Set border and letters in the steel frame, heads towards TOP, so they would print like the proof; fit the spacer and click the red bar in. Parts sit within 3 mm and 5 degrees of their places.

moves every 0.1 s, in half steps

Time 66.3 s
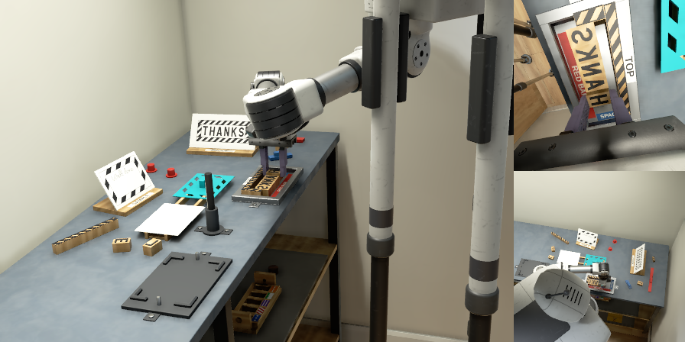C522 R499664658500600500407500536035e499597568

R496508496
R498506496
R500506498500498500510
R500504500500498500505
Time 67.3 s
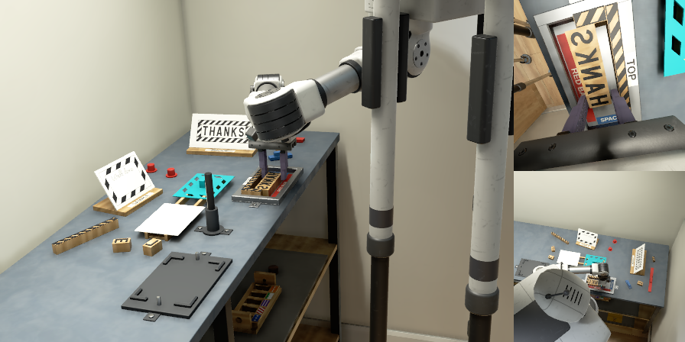C522 R499666657500600500407500536040e499597567

R498486500
R500472500500500500505
R500462502500502500500
R501460508500508500508
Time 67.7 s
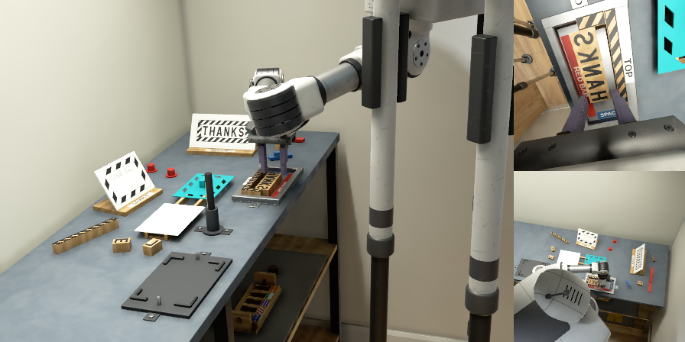C522 R499661658500600500407500536045e499595567

R504472534500528500500
R507490565500552500500e455498565
R511500595500578500500e441504600
R514502615500594500500
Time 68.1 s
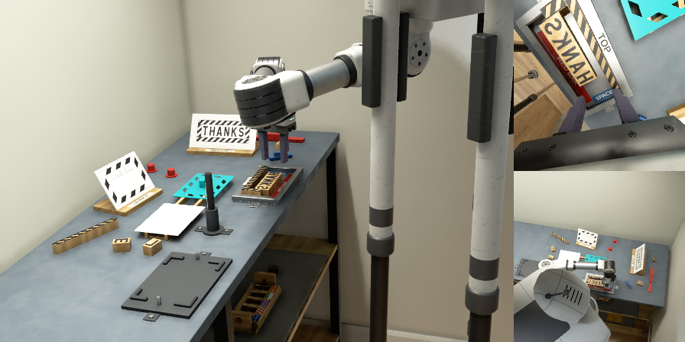C522 R500658669500600500425500566048e491593579

R517500624500602500500
R517500626500602500500
R517500624500602498500
R515500623500602498500e481498633
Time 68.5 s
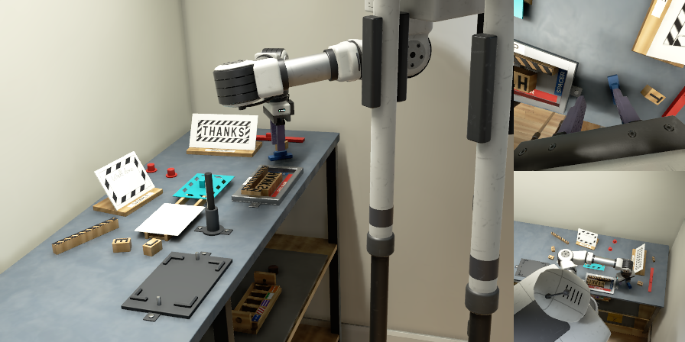C522 R504658695500600499488501599048e481590608

R516502619502600500500
R514506609502592500500
R510512579502566500500
R505518546502538500500
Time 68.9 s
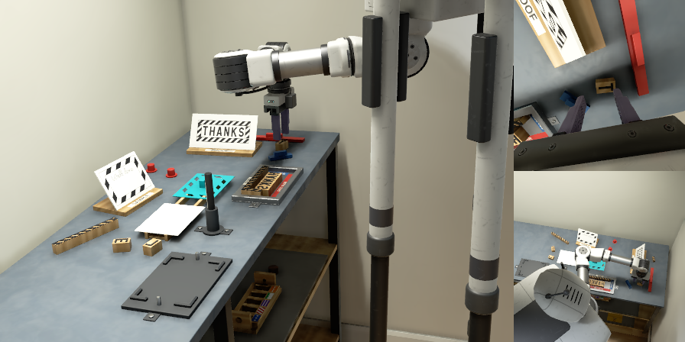C522 R508659717500600500548500587048e480590631

R501514518500516500500
R500504504500506500500
hold
hold
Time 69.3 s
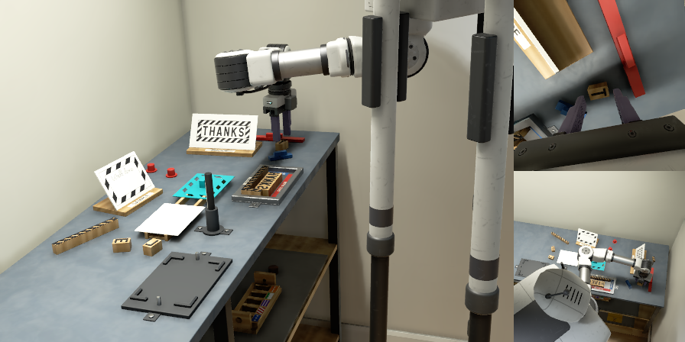C522 R508661719500600500555500583048e480591634

hold
hold
R500510500
R500518500
R500524498500498500500
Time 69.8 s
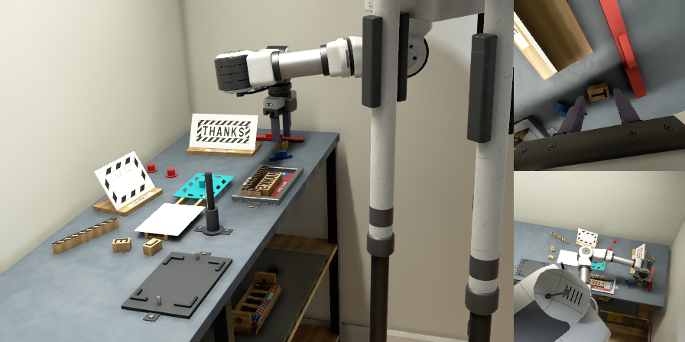C522 R508663719500600500555500583048e481591634

R500526498
R500520498
R502512500
R500506500
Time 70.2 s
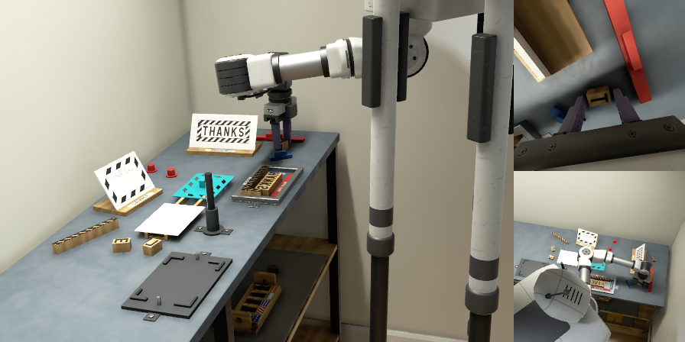C522 R508667719500600500554500584048e481593634

hold
hold
R500500500500500500475
hold
hold
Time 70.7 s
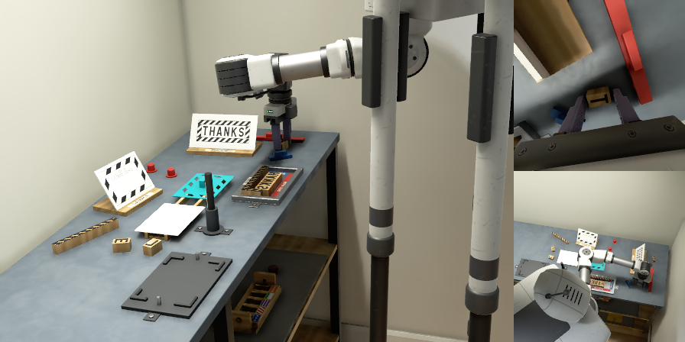C522 R508667719500600500554500584040e481594634

hold
hold
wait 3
R499490492500492500500
R498476478500480500500
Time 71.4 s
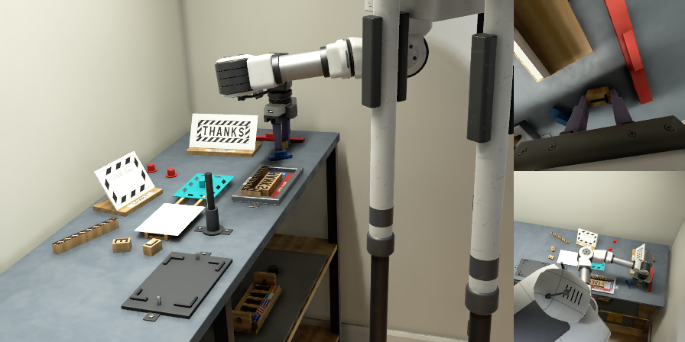C522 R508667719500600500554500584035e481593633

R495456452500456500500e494488445
R491444425500432500500e494486415
R489456407500414500500e499490400
R489476397500406500500e507496394
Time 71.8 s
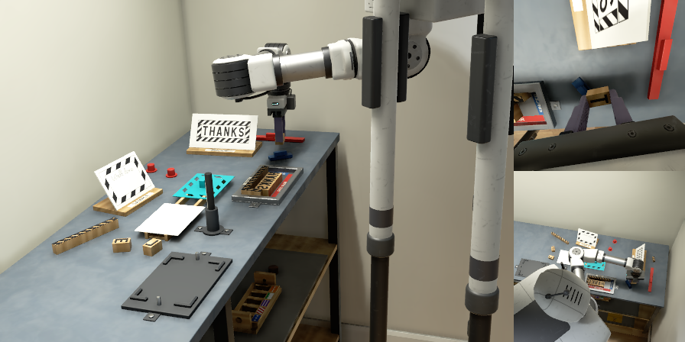C522 R506657705500600501512500599035e480591618

R489492395498404500500e514504387
R489498395498404500500
R489502397498404500500
R489502397500404500500
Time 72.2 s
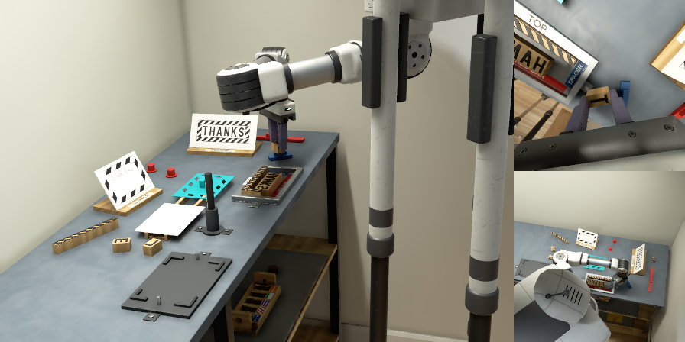C522 R504656683500600500446500584035e484591595

R491504401500408500500e548514391
R492506411500418500500e551518405
R494512439498442500500
R496518466498468500500
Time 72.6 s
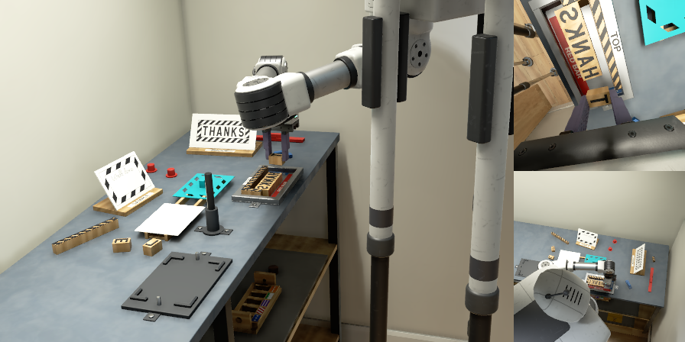C522 R502657665500600500409500541035e494594575

R499514486498486500500
R498504496500496500500
hold
R500500500
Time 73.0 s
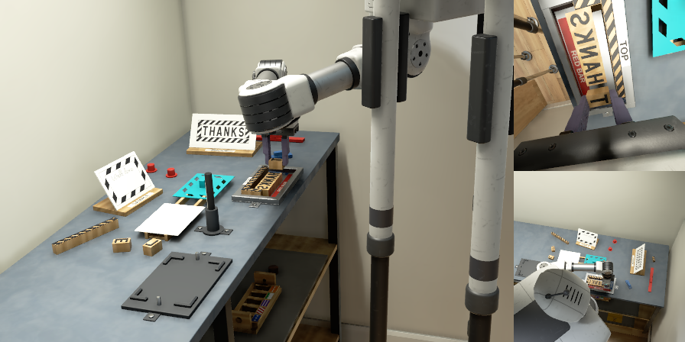C522 R501659664500600500407500536035e495595573

hold
R500504500
R500506500
R500510500
R500512500
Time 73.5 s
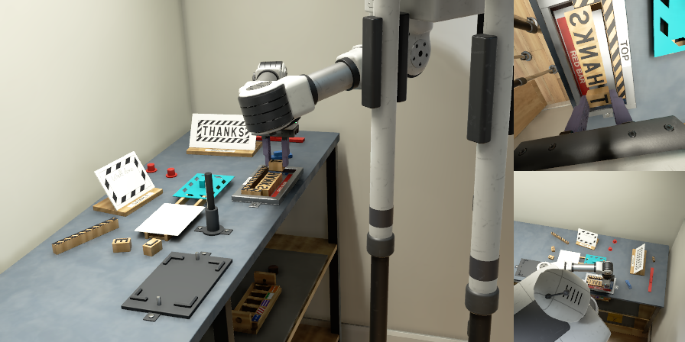C522 R501660664500600500407500536035e495595573

R500512500
R500510500
R500512498
R498512498
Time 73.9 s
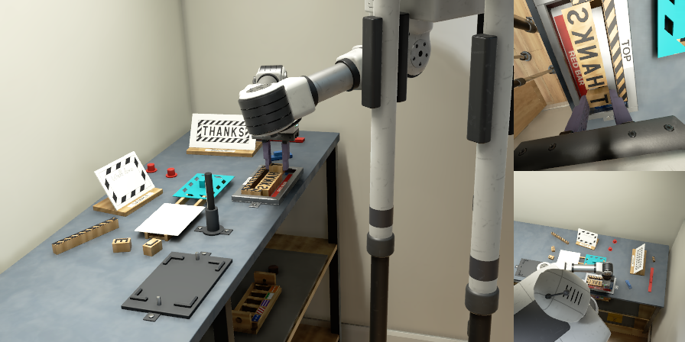C522 R501663663500600500407500536035e495596573

R498512498
R500512500
R500510498
R498508494
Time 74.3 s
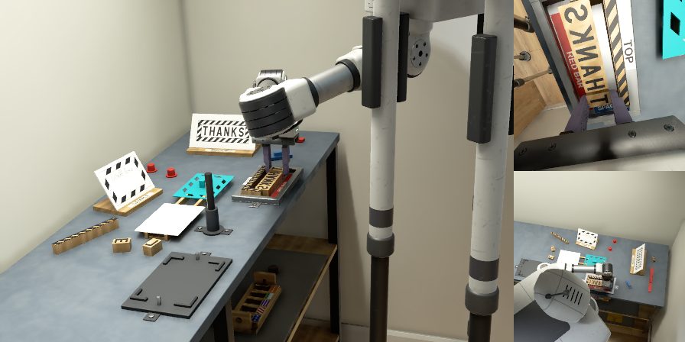C522 R501665663500600500407500536035e495597573

R496506494
R498504498500500500510
R500504500500500500505
R500502500
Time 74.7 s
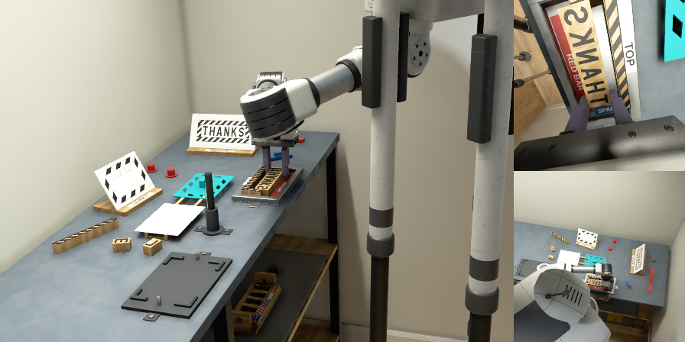C522 R501666663500600500407500536035e496598572

hold
hold
hold
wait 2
R500488500
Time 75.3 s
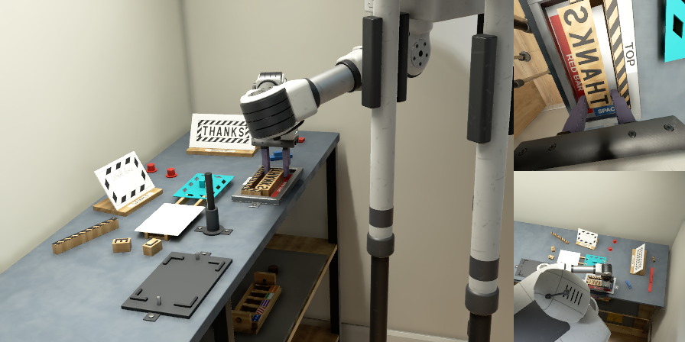C522 R501666663500600500407500536040e496598572

R500472500500500500505
R500444502
R499420510500498500508e489466509
R495406538500496500500e471462538
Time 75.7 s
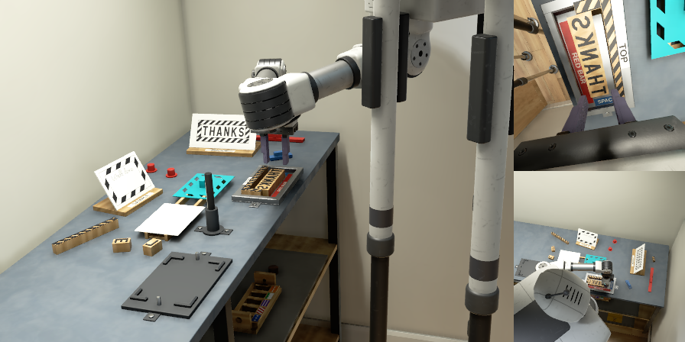C522 R501656663500600500407500536047e495593573

R489406571500494500500e455464573
R483416605500492500500
R479430627500488500500
R476460635500488500500
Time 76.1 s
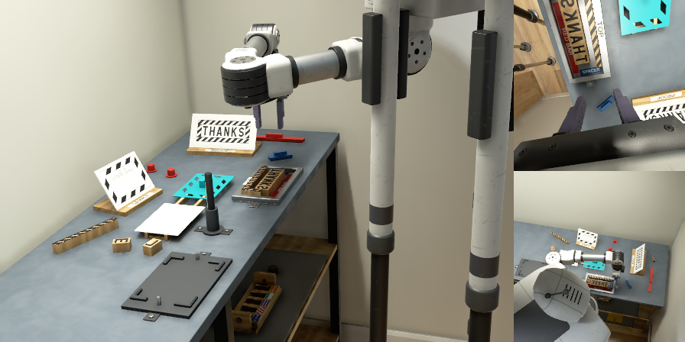C522 R498638683500600500405500530048e484585593

R470482634500488500500
R465496632500488500500
R459500629500488500500
R451502627502488502500
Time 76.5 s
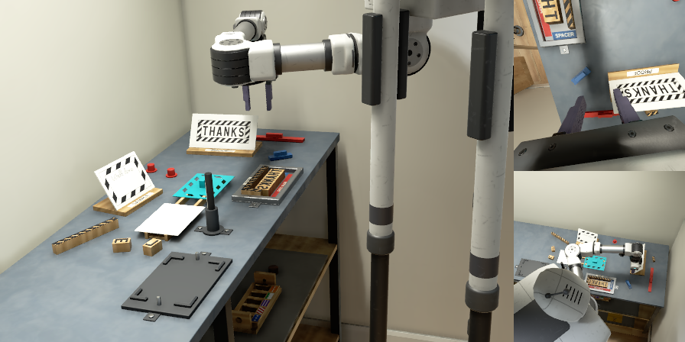C522 R491636710501600499402501521048e479582621

R443504624502488502500
R437512622502488502500e514508615
R431526619502486502500
R428554615502486502500
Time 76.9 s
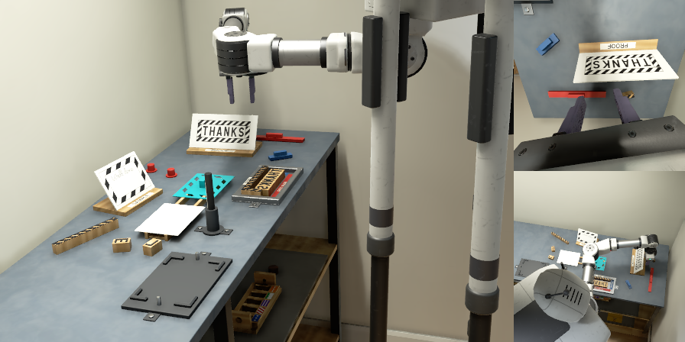C522 R480638736501600500401501512048e482583645

R426578609502488502500
R440594586500492502500
R456594559500494502500
R474572528
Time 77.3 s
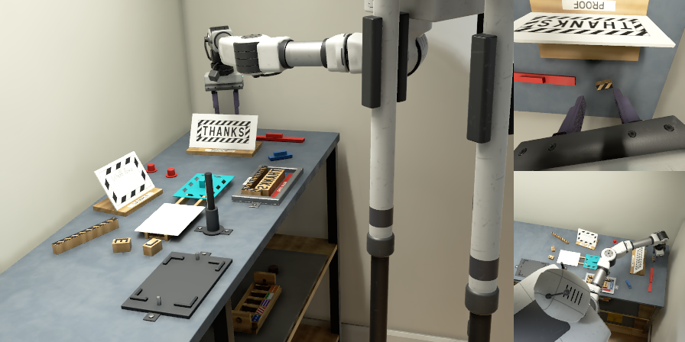C522 R468655755501600499400501506048e492590668

R487546507
R494522498
R496508498502500502500
hold
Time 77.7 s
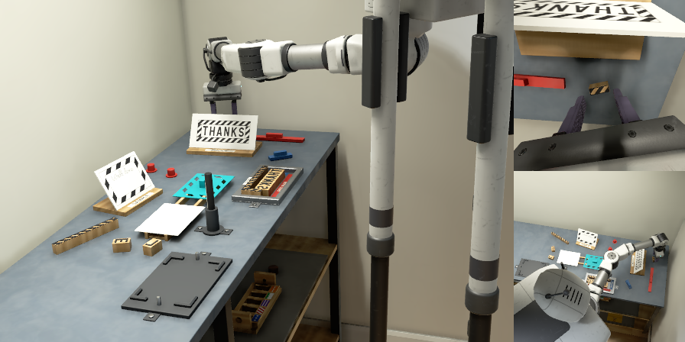C522 R467661756500600500400500505048e493593669

hold
hold
hold
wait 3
R498508498500502500500
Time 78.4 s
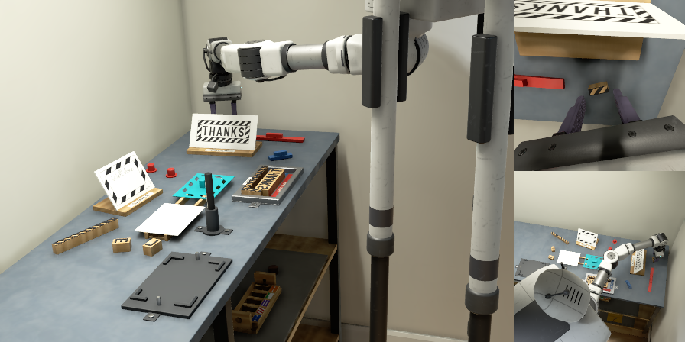C522 R467661755500600500400500505048e493593669

R498518498
R498526498500502500500
R500526500500504500500
R502520500
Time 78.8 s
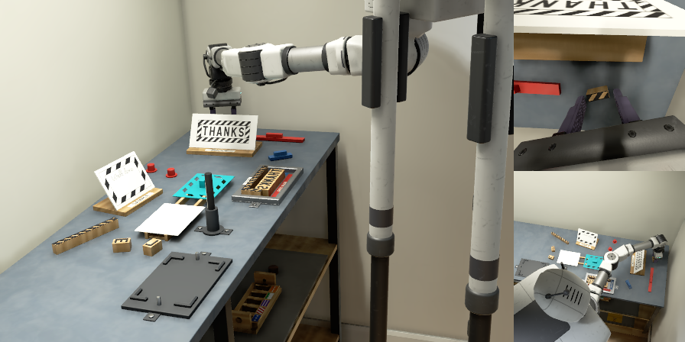C522 R466666755500600500400500508048e493595669

R502512500
R500506500
hold
hold
R500500500500500500475
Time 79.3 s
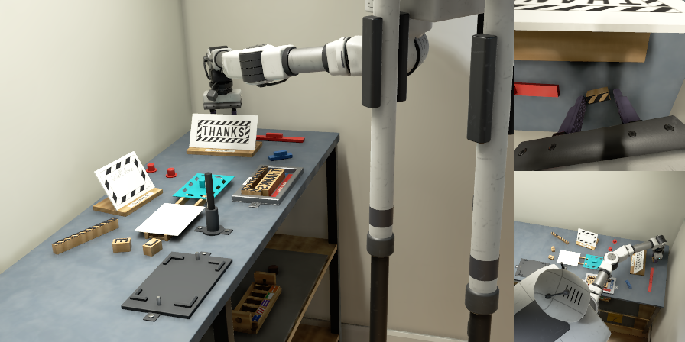C522 R466667755500600500400500508048e494596669

hold
hold
hold
hold
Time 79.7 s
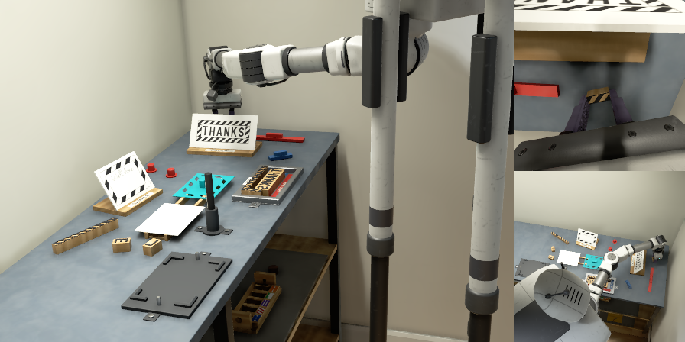C522 R466667755500600500400500508035e494596669

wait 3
R500488500
R500472500
R500444498
R505422492
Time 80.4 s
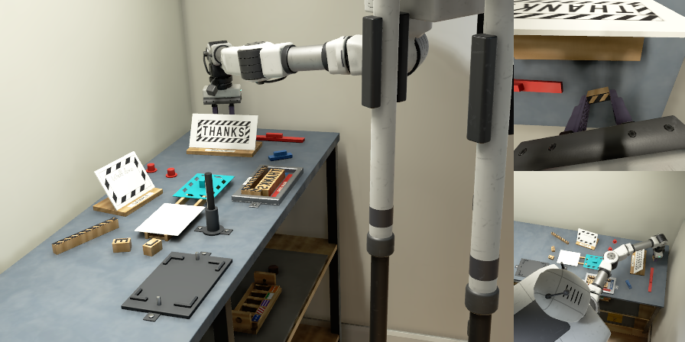C522 R466661755500600500400500508035e493593668

R522406471500502500500
R542404445500506500500
R560408416500510498500
R573418397498512498500e460470387
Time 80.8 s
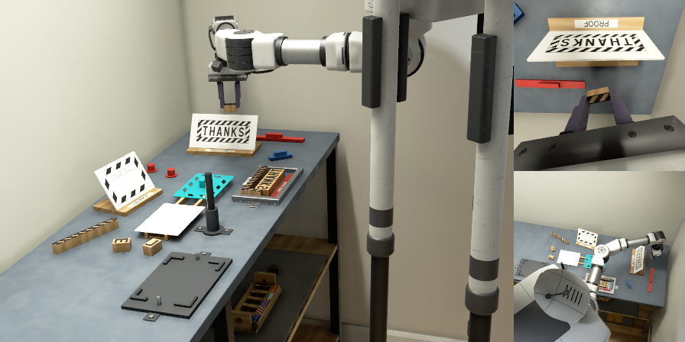C522 R472644747499600501401499510035e485584654

R576444387498512498500
R574472385498512498500
R566490382498512498500
R561500378498512498500
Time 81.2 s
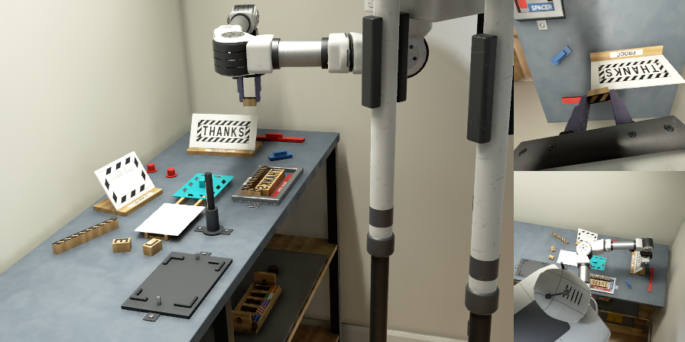C522 R488634721499600501402499520035e480581630

R555512374498510498500
R547526373498512498500
R539554370498512498500
R535580368498512498500e529550372
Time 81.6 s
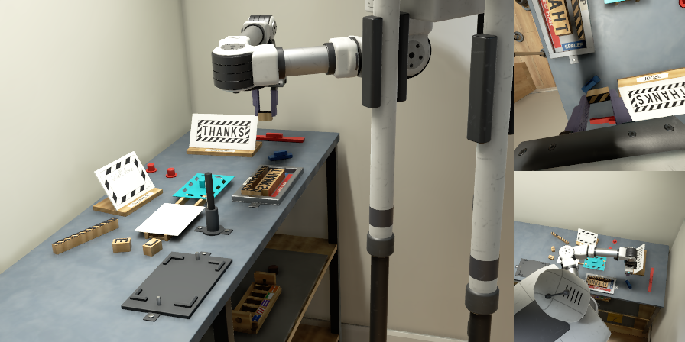C522 R498639695499600501404499528035e481584605

R531592370498512498500
R524588381498510498500
R516566415500508500500
R510542451500504500500
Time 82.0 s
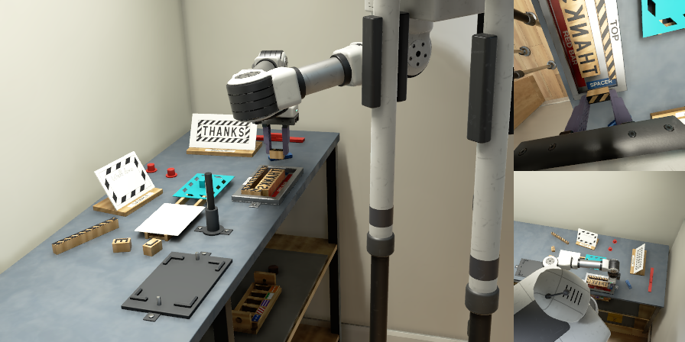C522 R502655673500600500406500534035e490592581

R506520478
hold
hold
hold
R498502500
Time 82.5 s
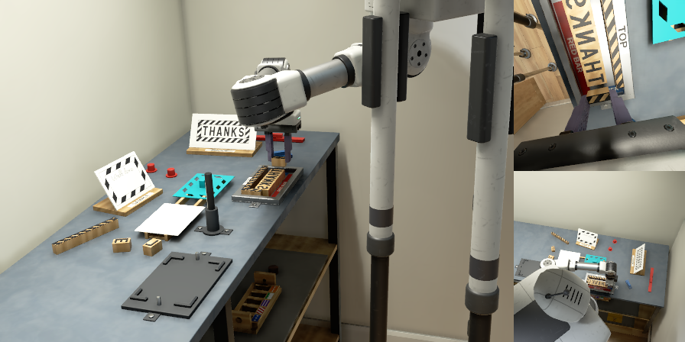C522 R503659668500600500406500535035e491593579

R498506500
R500510500
R500510500500502500500
R500512498
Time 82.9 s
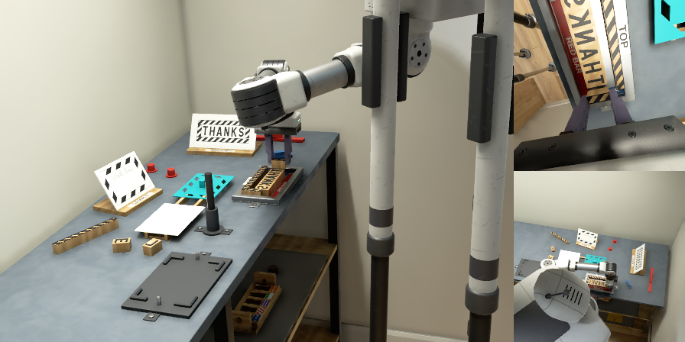C522 R503661668500600500407500536035e491594579

R498512498
R500512498
R500512500
R500512500
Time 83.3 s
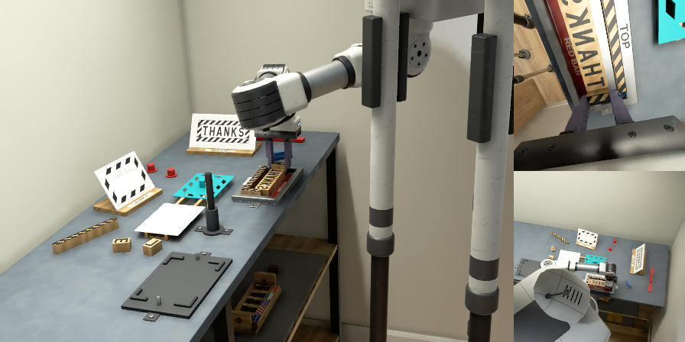C522 R503663668500600500407500536035e492595579

R498512500
R500510498
R498508496
R498506494
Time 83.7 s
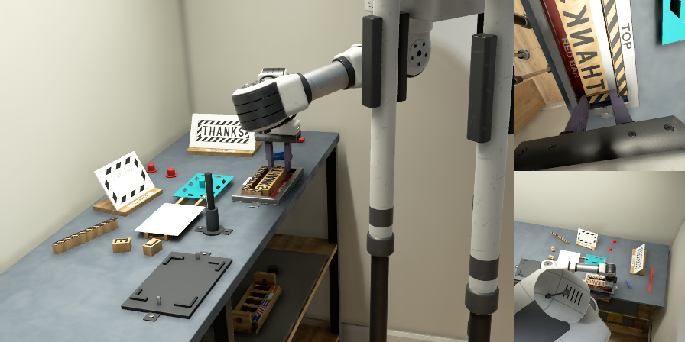C522 R503665668500600500407500536035e492596578

R498506496
R500504500500500500510
R500504500500500500505
Re502510500
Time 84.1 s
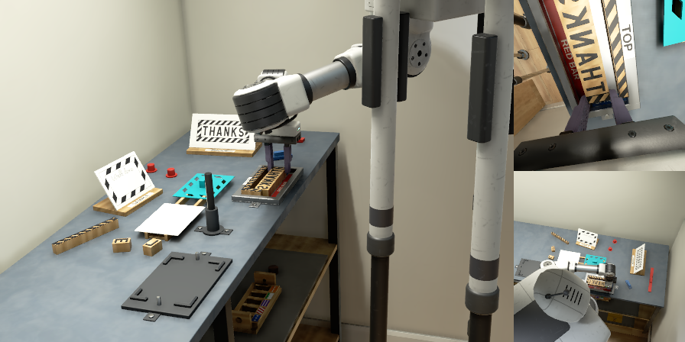C522 R503666667500600500407500536035e492596578

hold
hold
hold
hold
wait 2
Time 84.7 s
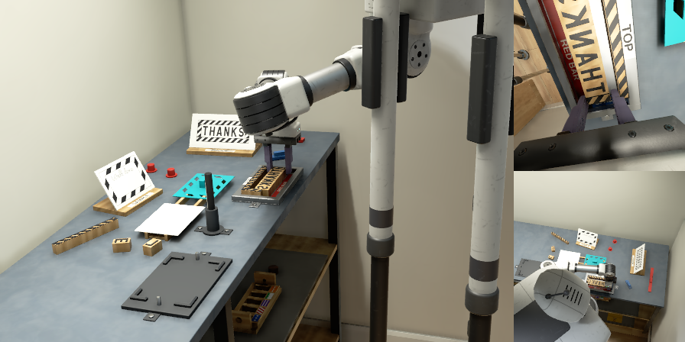C522 R503666667500600500407500536040e492597578

R500488500
R500476500500500500496
R498456500
R494442498500500500486
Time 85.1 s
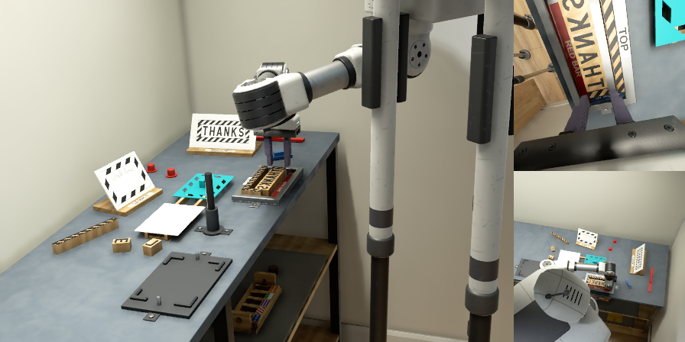C522 R503660667500600500407500536029e492594577

R477452484500502500500
R456474471500506500500
R427490455500510500500e529488454
R404498441500512500500e536494450
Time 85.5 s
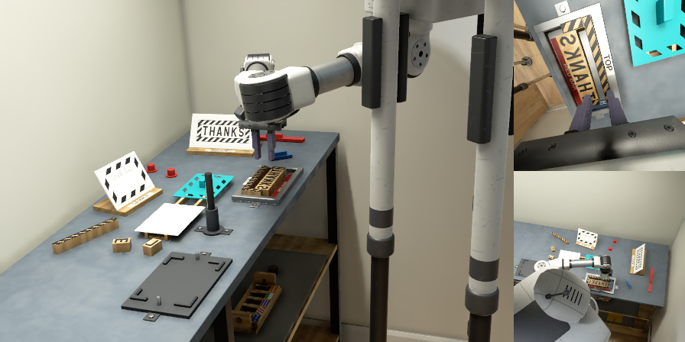C522 R491654660500600500409499541026e495589571

R393500432500512500500
R391500432500512500500
R393500432500514500500
R393500432500514500500
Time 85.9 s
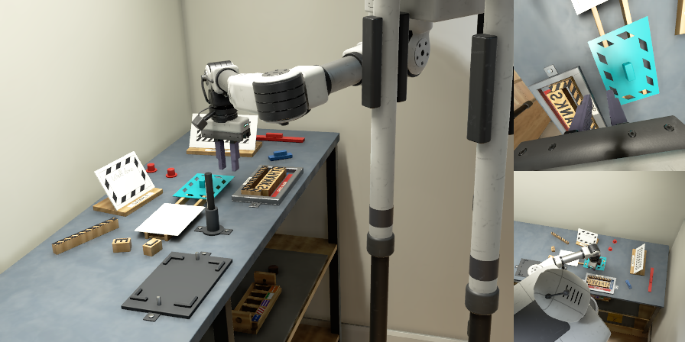C522 R471655648500600501412500548026e502587563

R391500432500514502500
R393500432498514502500e502502498
R393500432498514500500
R392500434500512500500
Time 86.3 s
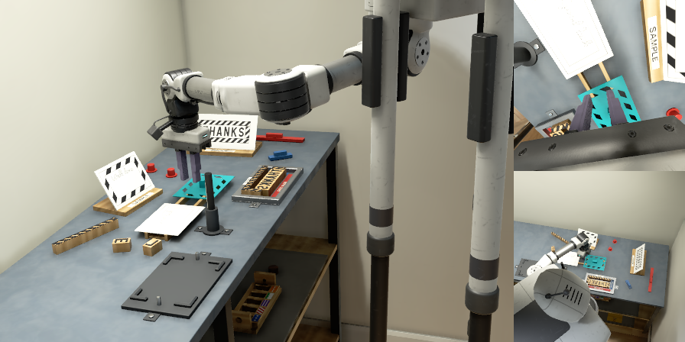C522 R446654633501600500418501557026e503587562

R390500434500512502500
R392500434500514502500
R393500432500514502500
R392502434500514502500
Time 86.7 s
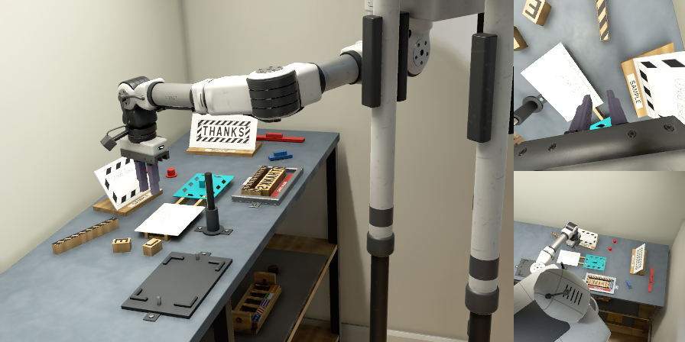C522 R426654620500600501423500564026e499586567

R396512439498512502500
R408524445498512502500
R435532461
R462530477500506502500
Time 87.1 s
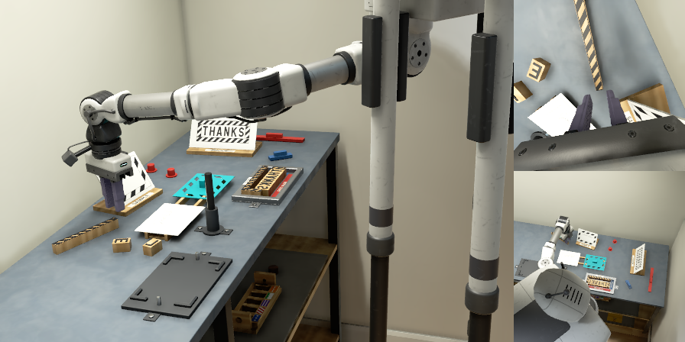C522 R407659609500600500428500570026e492589577

R484518493
hold
R500500502498500500500
hold
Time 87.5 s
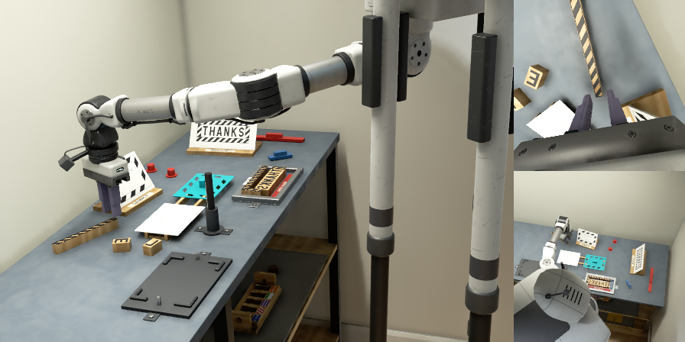C522 R406661608500600500429500571026e491590579

hold
hold
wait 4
R502506500
R502514500
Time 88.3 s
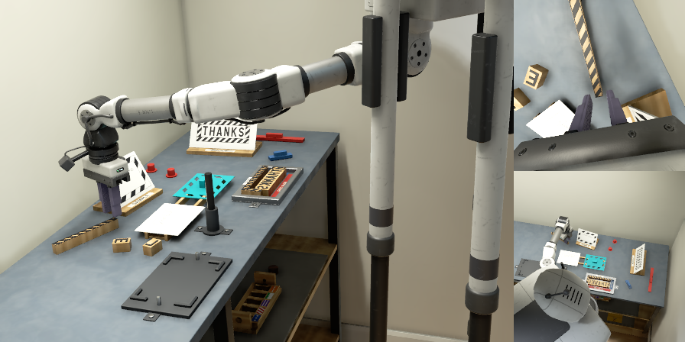C522 R406661608500600500429500571026e491590579

R502522498
R500524498
R500520500
R500512500
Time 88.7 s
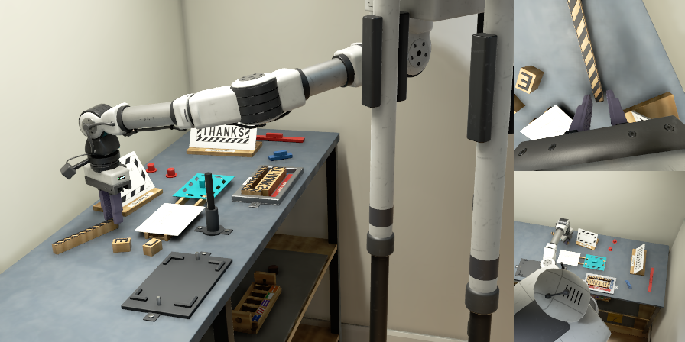C522 R406666608500600500429500571026e491592579

hold
R500502498
R500500500500498500474
hold
R500500500
